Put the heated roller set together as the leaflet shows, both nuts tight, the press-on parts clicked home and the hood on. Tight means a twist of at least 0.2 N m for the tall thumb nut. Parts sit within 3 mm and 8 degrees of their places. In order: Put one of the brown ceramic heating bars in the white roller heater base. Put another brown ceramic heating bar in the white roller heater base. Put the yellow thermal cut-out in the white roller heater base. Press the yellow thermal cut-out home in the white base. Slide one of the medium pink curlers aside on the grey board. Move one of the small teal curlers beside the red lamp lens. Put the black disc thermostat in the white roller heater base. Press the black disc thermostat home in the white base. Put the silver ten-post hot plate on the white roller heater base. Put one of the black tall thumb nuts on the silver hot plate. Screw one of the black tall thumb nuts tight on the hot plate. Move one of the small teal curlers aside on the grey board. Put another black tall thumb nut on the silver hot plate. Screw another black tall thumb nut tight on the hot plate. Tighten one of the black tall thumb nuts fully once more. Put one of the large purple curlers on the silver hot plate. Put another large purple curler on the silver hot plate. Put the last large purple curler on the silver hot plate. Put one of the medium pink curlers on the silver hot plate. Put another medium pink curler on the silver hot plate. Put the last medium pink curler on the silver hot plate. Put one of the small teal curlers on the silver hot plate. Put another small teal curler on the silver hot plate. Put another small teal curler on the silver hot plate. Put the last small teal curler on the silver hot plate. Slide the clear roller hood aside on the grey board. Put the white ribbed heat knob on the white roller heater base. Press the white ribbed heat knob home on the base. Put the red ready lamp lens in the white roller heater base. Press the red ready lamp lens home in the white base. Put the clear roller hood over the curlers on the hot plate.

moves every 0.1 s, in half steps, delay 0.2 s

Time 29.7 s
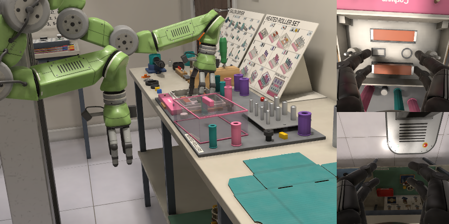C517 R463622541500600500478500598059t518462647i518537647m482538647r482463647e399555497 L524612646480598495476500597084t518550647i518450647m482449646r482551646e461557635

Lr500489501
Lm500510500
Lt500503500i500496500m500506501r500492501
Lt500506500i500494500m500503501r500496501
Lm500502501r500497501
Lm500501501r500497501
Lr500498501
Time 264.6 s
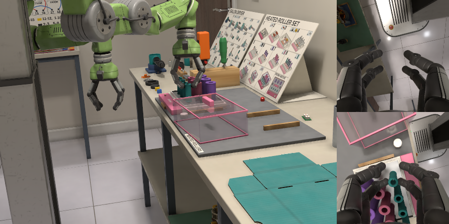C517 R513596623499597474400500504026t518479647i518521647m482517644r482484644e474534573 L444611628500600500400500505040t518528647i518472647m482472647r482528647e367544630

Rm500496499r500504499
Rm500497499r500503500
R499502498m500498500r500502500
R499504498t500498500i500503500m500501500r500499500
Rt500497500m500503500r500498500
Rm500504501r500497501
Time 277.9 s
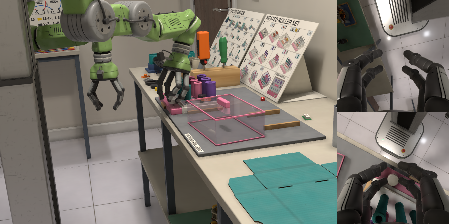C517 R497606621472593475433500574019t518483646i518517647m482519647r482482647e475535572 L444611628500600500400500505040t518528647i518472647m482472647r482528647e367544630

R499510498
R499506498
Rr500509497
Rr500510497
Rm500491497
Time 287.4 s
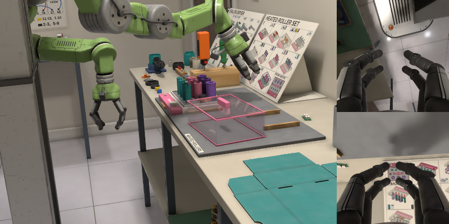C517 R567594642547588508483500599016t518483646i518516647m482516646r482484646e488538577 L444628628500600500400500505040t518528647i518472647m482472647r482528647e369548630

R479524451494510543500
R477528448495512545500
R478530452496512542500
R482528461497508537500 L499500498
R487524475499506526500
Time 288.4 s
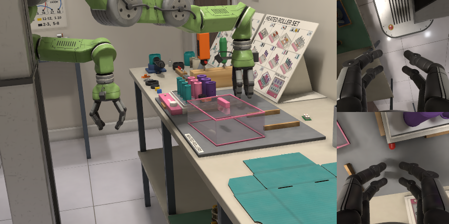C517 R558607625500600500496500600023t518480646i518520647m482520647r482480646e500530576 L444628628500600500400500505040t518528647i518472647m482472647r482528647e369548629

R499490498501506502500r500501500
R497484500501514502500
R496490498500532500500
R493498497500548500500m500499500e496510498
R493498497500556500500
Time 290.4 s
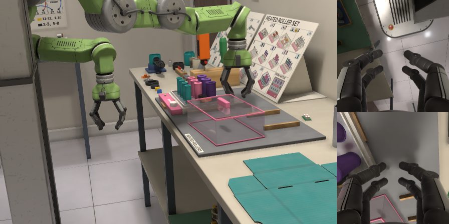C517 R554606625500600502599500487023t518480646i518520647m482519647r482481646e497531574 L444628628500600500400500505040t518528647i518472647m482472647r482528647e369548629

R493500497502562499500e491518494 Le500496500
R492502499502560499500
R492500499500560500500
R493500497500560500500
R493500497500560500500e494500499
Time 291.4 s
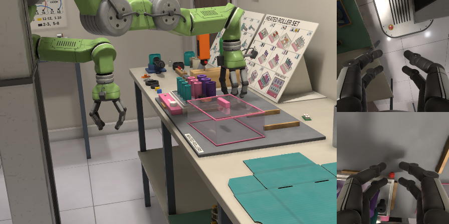C517 R550607626503600501526501404023t518480646i518520647m482519647r482481646e493532573 L443628628500600500400500505040t518528647i518472647m482472647r482528647e369548629

hold
R499502498
hold
hold
R498508497499496498500
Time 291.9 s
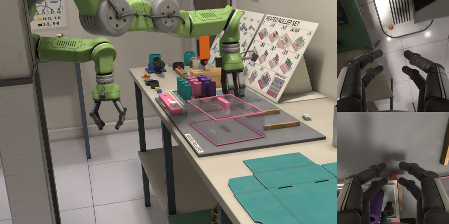C517 R550608626503600501516501401023t518480646i518520647m482519647r482481646e493533573 L444628628500600500400500505040t518528647i518472647m482472647r482528647e369548629

R498518497
R499522498500498500500
R499522498500498500500
R500518497
R499510498
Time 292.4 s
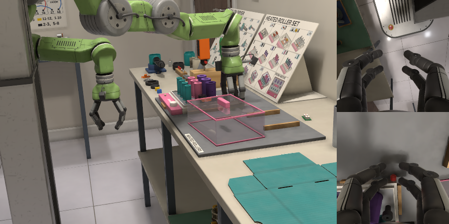C517 R550612625503600500518500402023t518480646i518520647m482519647r482481646e493535573 L443628628500600500400500505040t518528647i518472647m482472647r482528647e369548629

R499504498
hold
hold
Rt500502500i500497500m500497500r500502500
Rt500505500i500495500m500495500r500504500
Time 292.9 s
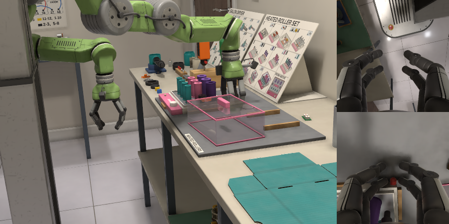C517 R550615625503600500518500402023t518480646i518520647m482519647r482481646e493535573 L443628628500600500400500505040t518528647i518472647m482472647r482528647e369548629

Ri500495500m500495500r500504500
Rt500505500i500495500m500495500r500504500
Rt500503499i500495498m500495498r500504499
Rt500510496i500485493m500484493r500515494
Rt500516492i500476488m500474487r500525488
Rt500515493i500479489m500475487r500525487
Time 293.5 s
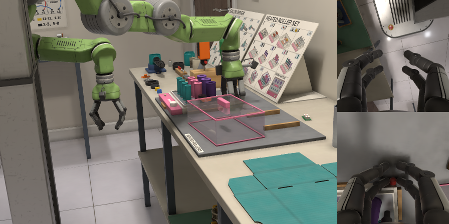C517 R550615625503600500518500402010t518487646i518513646m482514647r482485646e493535573 L443628628500600500400500505040t518528647i518472647m482472647r482528647e369548629

Rt500508497i500489495m500480491r500520491
Rt501500500i500499500m500490496r500510496
Rt500494501i500507503m500498499r500503499
Rt500495501r500503499
Rm500497499
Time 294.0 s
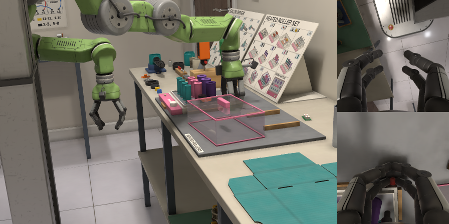C517 R550615625503600500518500402000t518492644i518504642m482512646r482487646e493535573 L443628628500600500400500505040t518528647i518472647m482472647r482528647e369548629

Rt500505499i500495498m500488496r500511496
Rt500513494i500483491m500478490r500522490
Rt500517491i500476486m500471484r500529484
Rt500511494i500483490m500474486r500526486
Rt500504498i500493497m500483493r500517493
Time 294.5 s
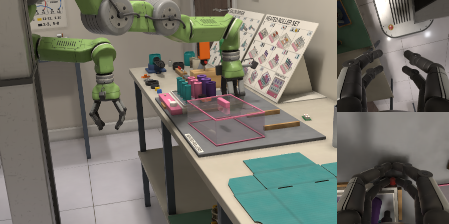C517 R550615625503600500518500402000t518493643i518504642m482511645r482487646e493535573 L443628628500600500400500505040t518528647i518472647m482472647r482528647e369548629

Rt500497501i500503502m500493498r500507498
Rt500496501i500505502m500494498r500506498
Rt500493502i500509503m500499499r500502499
Rt500491502i500512503m500504500r500497500
Rt500492502i500511502m500506500r500496500
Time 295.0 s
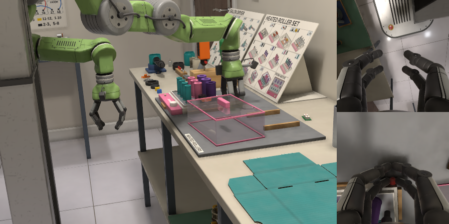C517 R550615625503600500518500402000t518490644i518506643m482512646r482486646e493535573 L443628628500600500400500505040t518528647i518472647m482472647r482528647e369548629

Ri500507502m500506501r500496501
Ri500503501m500503501
hold
R499500498t500501500
R499502498i500499500
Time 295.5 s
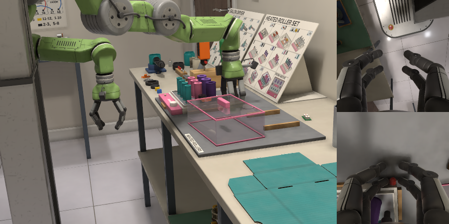C517 R550615625503600500519500402021t518482646i518519647m482518647r482483647e493535573 L443628628500600500400500505040t518528647i518472647m482472647r482528647e369548629

Rr500498500
hold
Rt500502500i500497500m500497500r500502500
Rt500504500i500495500m500495500r500504500
Ri500495500
Rt500504500i500496500m500495500r500504500
Rt500506498i500490496m500488496r500510497
Rt500514494i500478490m500476490r500521491
Rt500517492i500474486m500470485r500527486
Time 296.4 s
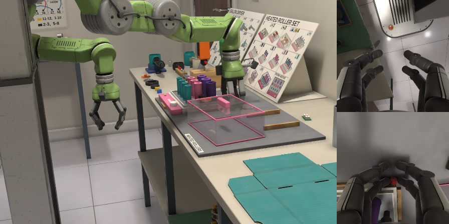C517 R550615625503600500519499402010t518487646i518513647m482516647r482486646e493535573 L443628628500600500400500505040t518528647i518472647m482472647r482528647e369548629

Rt500511495i500484492m500475488r500522489
Rt500495503i500510504m500498501r500499501
Rr500498501
Rt500495502m500498500
hold
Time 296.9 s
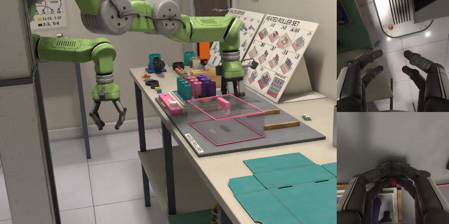C517 R550615625503600500519500402000t518491645i518506644m482514647r482487647e493535574 L443628628500600500400500505040t518528647i518472647m482472647r482528647e369548629

Rt500499500m500497499
Rr500502500
R499500498t500501500i500499500
R499496498m500496499
R499492498
R499484498m500496499r500503499
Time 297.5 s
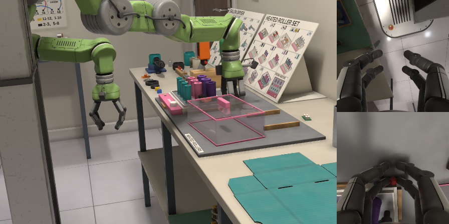C517 R550615625503600500519500402009t518487647i518512647m482514647r482486647e493535573 L443628628500600500400500505040t518528647i518472647m482472647r482528647e369548629

R500472497502500499500m500496499r500504499
R504464499503498493500
R514466502506492474500m500496499r500505498
R523472505511486453500
R527482507514484443500r500505498
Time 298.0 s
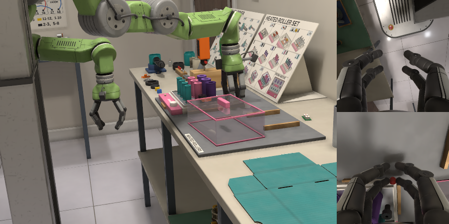C517 R551608626508600502520500402008t518488647i518512647m482513647r482486648e492534572 L444628628500600500400500505040t518528647i518472647m482472647r482528647e369548629

R530490508517482441500m500495498r500505498
R535498507518482440500
R535502507521482440500r500505498
R535504507524482441500m500494498r500506498
R536504506527482441500
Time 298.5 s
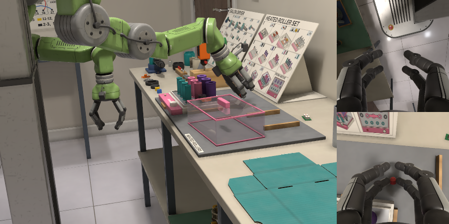C517 R562605629558578523537500407008t518488647i518512647m482513647r482486647e474552558 L443628628500600500400500505040t518528647i518472647m482472647r482528647e369548629

R533510505526484447500
R526516506520486456500
R516520506515490472500m500494497
R507524503508494487500r500507497
R502516499
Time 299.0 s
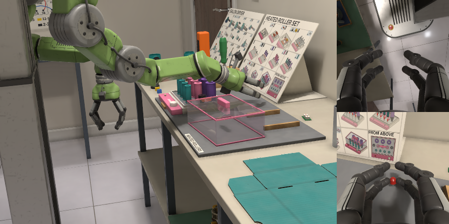C517 R571606631579544543548500412008t518488647i518512647m482513647r482487647e468561551 L443628628500600500400500505040t518528647i518472647m482472647r482528647e369548629

Rm500493498
hold
R499500498r500507498
hold
Rm500492497
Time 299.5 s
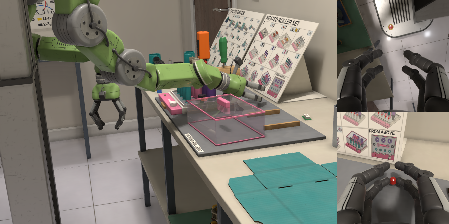C517 R571609632579540545549500413008t518488647i518512647m482513647r482487647e469564551 L443628628500600500400500505040t518528647i518472647m482472647r482528647e369548629

R499504498
R499506498r500508497
R499508498m500492497
R499508498
hold
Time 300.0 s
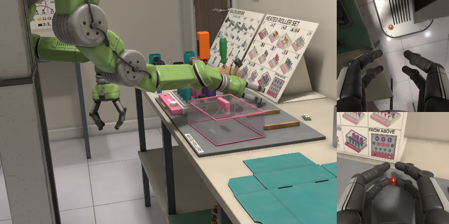C517 R571610632579540545549500413008t518488647i518512647m482513647r482487647e469564551 L443628628500600500400500505040t518528647i518472647m482472647r482528647e369548629

R496502498
Rm500491497r500509497
R498500497
R498500497
R498502497
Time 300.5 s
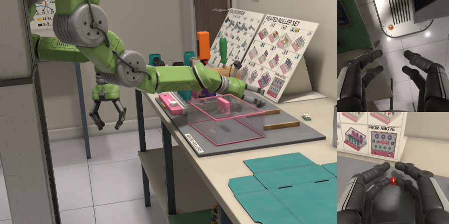C517 R571611631579541545549500413008t518488647i518512647m482513647r482487647e468564551 L443628628500600500400500505040t518528647i518472647m482472647r482528647e369548629

R496502498m500491496
Rt500497500i500503500m500494497r500506497
Rt500492500i500509500m500500497r500500497
Rt500491500i500509500m500503497r500497497
Ri500507500m500504498r500496498
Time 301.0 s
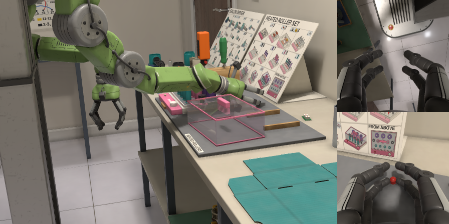C517 R570612631579540545549500413014t518485647i518515647m482513646r482486646e468565550 L443628628500600500400500505040t518528647i518472647m482472647r482528647e369548629

Rm500505499r500496499
Rm500505502r500495502
Rm500504502r500496502
Rm500503502r500497502
Rr500498501
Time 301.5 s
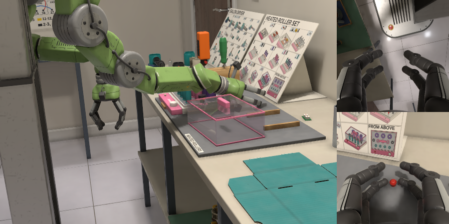C517 R570612631579540545549500413027t518478647i518522647m482521646r482480646e468565550 L443628628500600500400500505040t518528647i518472647m482472647r482528647e369548629

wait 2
R500490497498498504500t500501500i500498500m500499500r500501500
R502482499494494509500t500506498i500491497m500492498r500509497
R503482500487486519500t500502500i500498500m500499500r500502500
R503486500481480528500t500504499i500494499m500495499r500506499
R505486504476474535500t500509497i500487496m500487496r500512496
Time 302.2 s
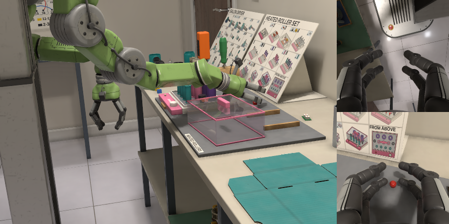C517 R570610631576546546552500415019t518482646i518517645m482518645r482483645e469562550 L443628628500600500400500505040t518528647i518472647m482472647r482528647e369548629

R505484506469468539500t500499501i500502501m500502501r500498501
R506482508466466539500m500505502
R506484508464466538500t500494502
R505484506463470534500
R504484505467474526500
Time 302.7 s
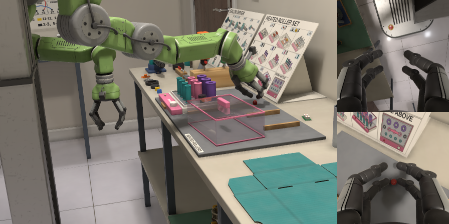C517 R571607633543578546573500432018t518482647i518516646m482517646r482483646e481548557 L443628628500600500400500505040t518528647i518472647m482472647r482528647e369548629

R503492500476482518500
R500500497485490511500
R498504497
hold
hold
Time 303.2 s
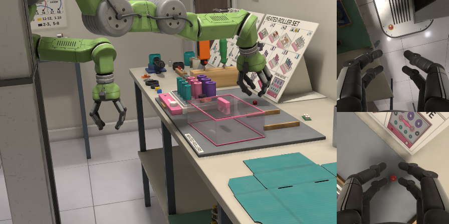C517 R571606633521593532584500446021t518481646i518518647m482518647r482482647e497534568 L444628628500600500400500505040t518528647i518472647m482472647r482528647e369548629

R499498498500500500500
hold
R500506500
R502514499
R500522497
R498526497500500500500i500499500r500501500
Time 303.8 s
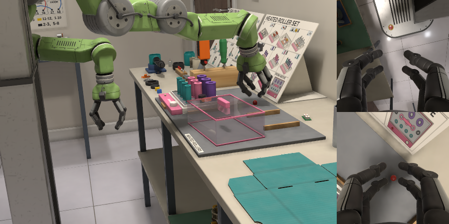C517 R571607634520593532584500446021t518481646i518518647m482518647r482482647e498534568 L443628628500600500400500505040t518528647i518472647m482472647r482528647e369548629

R499522498t500505500i500495500m500495500r500505500
R500514500
R497508500t500505500i500495500m500495500r500505500
Rt500503499i500494498m500495498r500506498
Rt500509496i500485494m500485494r500515494
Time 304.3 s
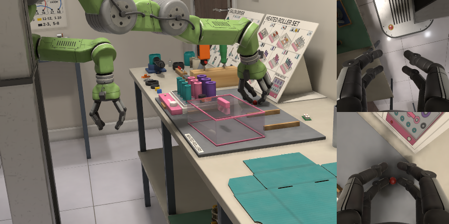C517 R571613634520593531584500446013t518485646i518515647m482515647r482485647e499535569 L444628628500600500400500505040t518528647i518472647m482472647r482528647e369548629

Rt500514493i500479489m500476489r500523489
Rt500511495i500485492m500479490r500520490
Rt500503499i500495498m500485494r500513494
R498488497t500496502i500506503m500495499r500503499
R499470498t500495501i500507502m500496499r500502499
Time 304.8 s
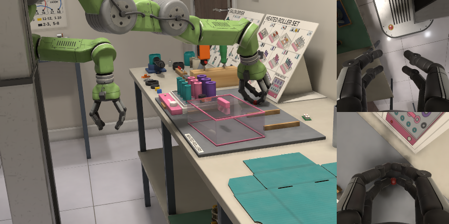C517 R571613634520593531584500446000t518492643i518503642m482514646r482488646e499535569 L444628628500600500400500505040t518528647i518472647m482472647r482528647e369548629

R496444501500498500500t500496501
R487420502500494500500t500502499i500497498m500489496r500510496e487484492
R466412507500480500500t500510496i500487494m500482492r500517492e479488491
R440422516500462500500t500516493i500479489m500474486r500526487 Le503502500
R420446523501448502500t500512494i500483491
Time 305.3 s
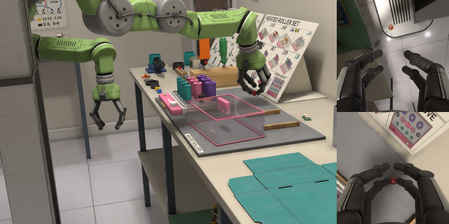C517 R569600634519593532586500450002t518490644i518507643m482514646r482487646e495532567 L444628628500600500400500505040t518528647i518472647m482472647r482528647e369547629

R408466527500442503500t500503498i500494497m500484493r500516493
R405478529498440501500t500496501i500504502m500494498r500505498
R405490529498438501500t500496502i500506503m500503502r500497502
R407494528500436503500
R410492525500436503500t500495502i500506503m500504502r500496502
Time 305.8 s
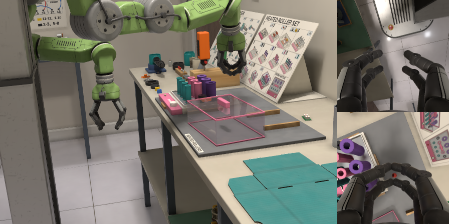C517 R549589640504593537600499491000t518491644i518504642m482506643r482494643e488532566 L443628628500600500400500505040t518528647i518472647m482472647r482528647e369547629

R413494526501438502500t500502499i500497499m500496499r500504499
R411494527501438502500t500498501i500504502m500504502r500496502
R408494527500438503500t500503499i500497499m500498499r500502499
R408492529500438503500t500499501i500504502m500504502r500495502
R405496529501438502500t500500501m500503501
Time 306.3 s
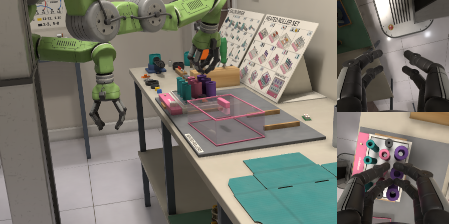C517 R521587648481593532585499552006t518488646i518510646m482509645r482491645e482531571 L443628628500600500400500505040t518528647i518472647m482472647r482528647e369547629

R403502530500438500500i500503501
R405520529498442501500
R411540527500446503500
R434558518501460502500
R467564509503480500500
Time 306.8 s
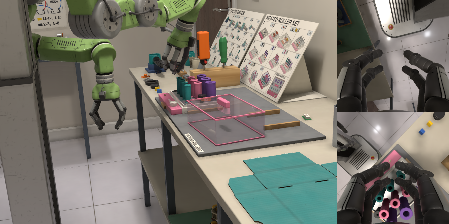C517 R495590656466593516543500590009t518488647i518512647m482512646r482488647e477530581 L443628628500600500400500505040t518528647i518472647m482472647r482528647e369547630

R488556501
R496540498500500500500
R499522498
R499508498
R499500498502500499500
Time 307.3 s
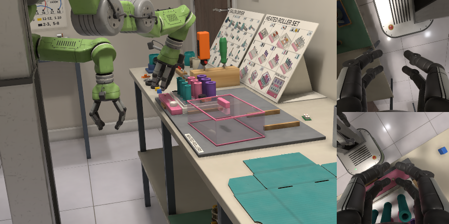C517 R488604658464593511530501595009t518488647i518512646m482512646r482487647e476534584 L443628628500600500400500505040t518528647i518472647m482472647r482528647e369547630

hold
hold
R499488496
R500470493
R499462468499500498500
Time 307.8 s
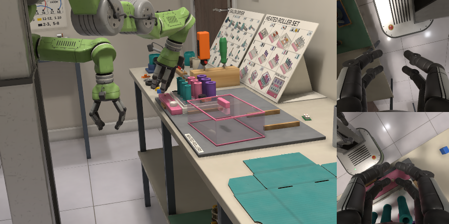C517 R488605658464593511530500595009t518488647i518512646m482512646r482487647e476535583 L443628628500600500400500505040t518528647i518472647m482472647r482528647e369547630

R497468431499500496500
R494480403498500494500
R494494389495500494500e464524412
R494502386495500494500e461526412
R497506386495498494500
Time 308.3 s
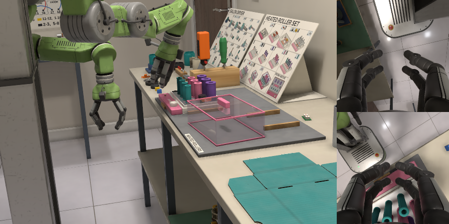C517 R488597643468594511531499595009t518488647i518512646m482512646r482487647e469538566 L443628628500600500400500505040t518528647i518472647m482472647r482528647e369547629

R495506387494498492500e459520416
R495506387494500492500e455530417 Le498502501
R494506386494500492500e453526421
R496506385494500492500e450518423 Le500498503
R496506385494498492500e447518427 Le500496503
